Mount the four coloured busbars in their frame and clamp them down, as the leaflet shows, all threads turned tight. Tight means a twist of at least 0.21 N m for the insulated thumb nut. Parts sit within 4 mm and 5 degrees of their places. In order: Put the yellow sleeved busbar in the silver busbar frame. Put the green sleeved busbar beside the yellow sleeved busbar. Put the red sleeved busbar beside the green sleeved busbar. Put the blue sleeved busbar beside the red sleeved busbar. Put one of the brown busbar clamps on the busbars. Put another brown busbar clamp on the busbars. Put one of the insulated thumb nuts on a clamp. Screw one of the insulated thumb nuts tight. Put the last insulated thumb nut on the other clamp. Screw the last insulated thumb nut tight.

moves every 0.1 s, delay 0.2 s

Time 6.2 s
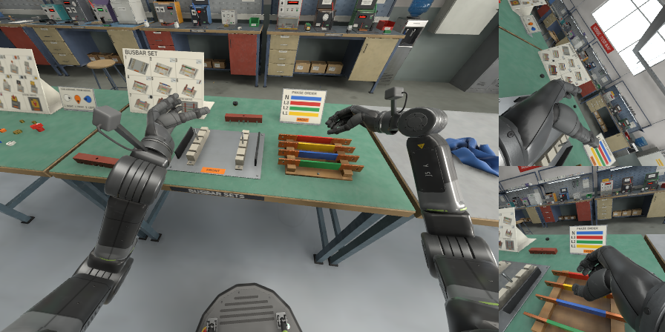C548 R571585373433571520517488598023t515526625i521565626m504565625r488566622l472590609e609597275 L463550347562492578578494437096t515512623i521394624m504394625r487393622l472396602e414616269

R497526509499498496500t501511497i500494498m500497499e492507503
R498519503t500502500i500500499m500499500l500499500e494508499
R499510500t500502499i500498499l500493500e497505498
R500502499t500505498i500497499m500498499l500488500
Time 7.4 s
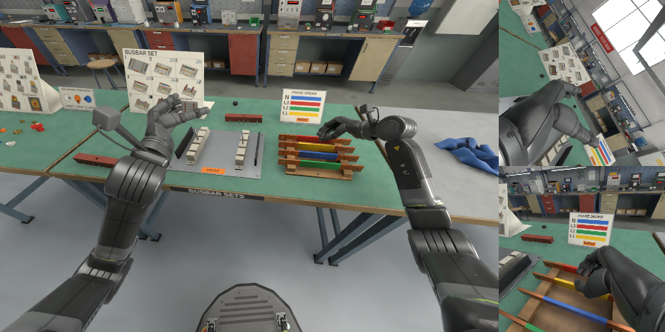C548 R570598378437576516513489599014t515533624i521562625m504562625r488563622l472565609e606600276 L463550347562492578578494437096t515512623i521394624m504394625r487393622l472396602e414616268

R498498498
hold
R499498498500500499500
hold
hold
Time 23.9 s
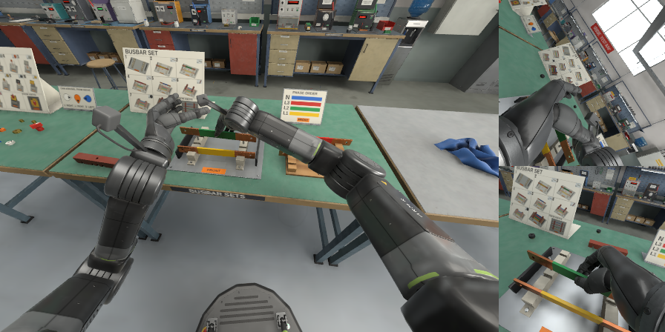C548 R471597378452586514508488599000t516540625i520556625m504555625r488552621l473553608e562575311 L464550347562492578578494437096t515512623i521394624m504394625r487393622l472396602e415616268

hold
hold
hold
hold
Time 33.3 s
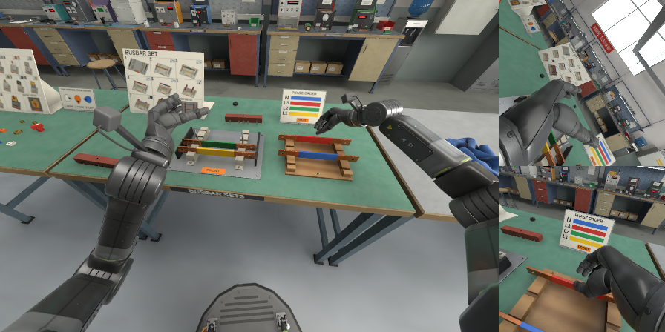C548 R571598390451586516513489599016t515532625i521562626m504563626r487563622l472565609e616571285 L463550347562492578578494437096t515512623i521394624m504394625r487393622l472396602e414616268

hold
R499507499
R499515498
R499520498
R500519499t500504500i500496500m500497500r500497500l500497500
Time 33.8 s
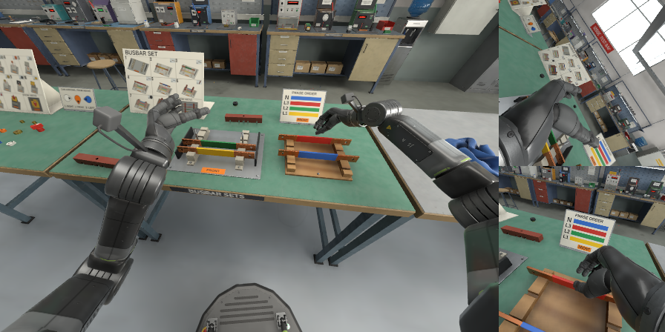C548 R570601390451586515513490599016t515532625i521562626m504563626r487563622l472565609e616572284 L463550347562492578578494437096t515512623i521394624m504394625r487393622l472396602e414616268

R500517499t500506500i500494500m500494500r500495500l500495500
R499512499t500507500i500494500r500495500l500495500
R499506499t500506500i500493500m500494500r500495500l500495500
Rt500506499i500498499m500494499r500495500l500495500
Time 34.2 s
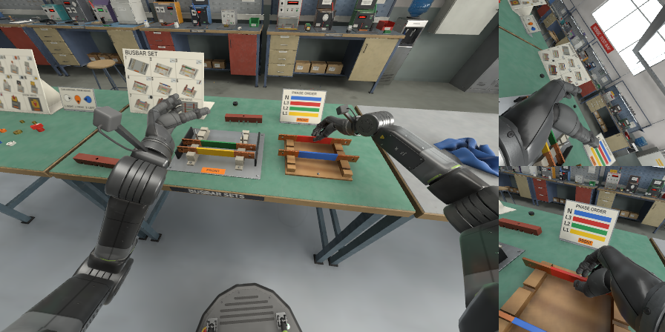C548 R571609390451586516513489599008t515535625i521558626m504559626r487560622l472561609e615575284 L463550347562492578578494437096t515512623i521394624m504394625r487393622l472396602e414616268

Rt500501499m500494499r500495500l500495500
Rt500508498i500494498m500499499r500493500l500493500
Rt501516494i500490497m500497498r500498499
Rt502524491i499486496m500496497r501496498l501498499
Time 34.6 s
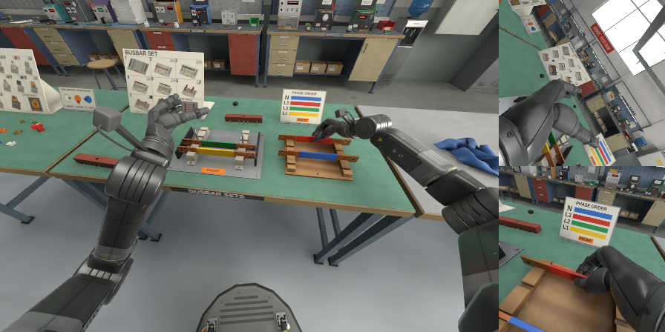C548 R571610390451586516513489599003t515538625i521557626m504555626r487555622l472555609e615575284 L463550347562492578578494437096t515512623i521394624m504394625r487393622l472396602e414616268

R499497498t502525489i499487495m500495497r501495498l501497499
R499485498t502524490r501496498
R499470498l501498499
R497452499500500500500r501495498l502497499
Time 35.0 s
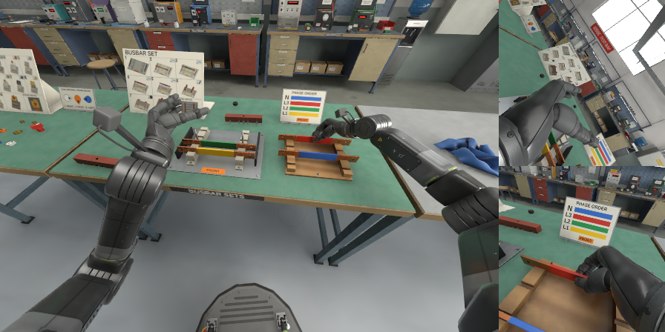C548 R570610390452586515512490599001t515539625i521555626m504555625r487554622l472554610e615574284 L463550347562492578578494437096t515512623i521394624m504394625r487393622l472396602e414616268

R493445499r501497499
R478451499
R462464499
R449480499
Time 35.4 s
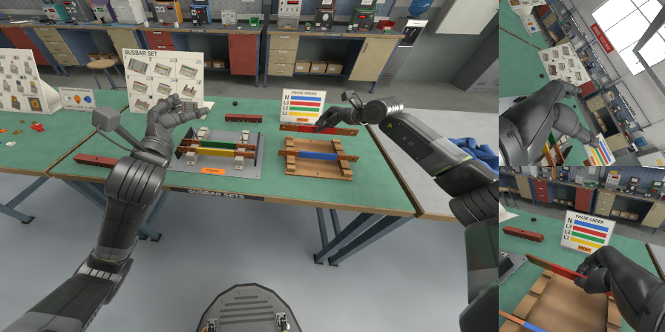C548 R568592390452586515513490599001t515539625i521555626m504554625r488553622l473552609e615568287 L463550347562492578578494437096t515512623i521394624m504394625r487393622l472396602e414616268

R444491499501499500500
R442497498
R443497498501499500500
R443497498
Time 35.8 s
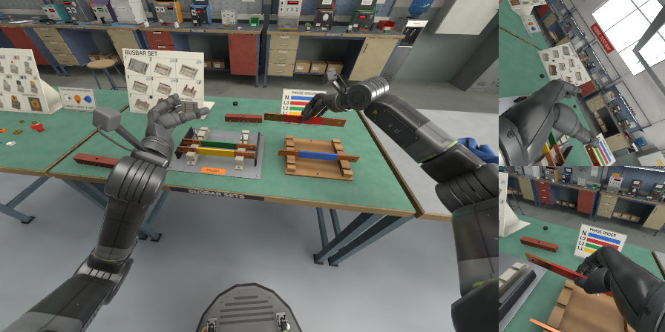C548 R547585390452586515512490599001t515539625i521555626m504554625r488553622l473551609e607567294 L463550347562492578578494437096t515512623i521394624m504394625r487393622l472396602e414616268

R443498498500499500500
R443497498501499500500
R444498498501499500500i499486494m501497499r500498499
R443497498
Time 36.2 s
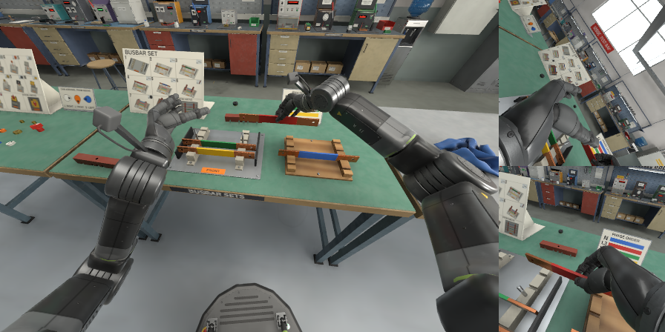C548 R523585390451586514510489599001t515539625i521555626m504554625r488553622l473551609e594567303 L464550347562492578578494437096t515512623i521394624m504394625r487393622l472396602e414616268

R444497498500499500500
R444497498
R444499498501499500500
R446503498
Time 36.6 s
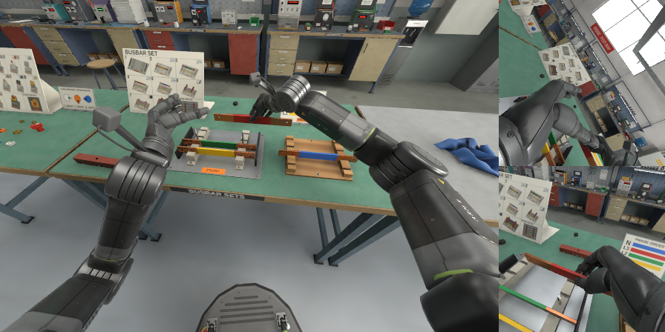C548 R498585390451586514509489599001t516539625i522555626m504555625r488553622l473552609e577566310 L464550347562492578578494437096t515512623i521394624m504394625r487393622l472396602e415616268

R450508498501499500500
R464520498
R480529499
R494529499
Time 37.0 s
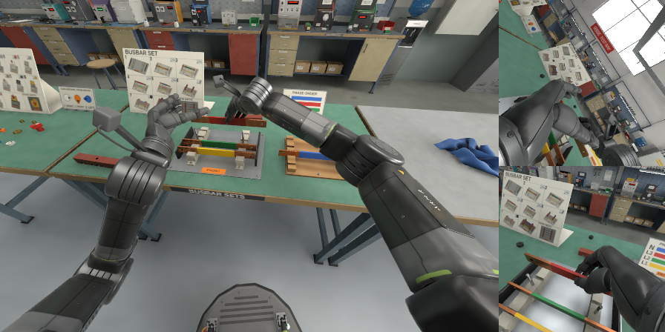C548 R476589390451586514507488599001t516539625i522555626m505555625r488553622l473552609e560567313 L464550347562492578578494437096t515512623i521394624m504394625r487393622l472396602e415616268

R500521499
R503509499l501499499
R502501499
hold
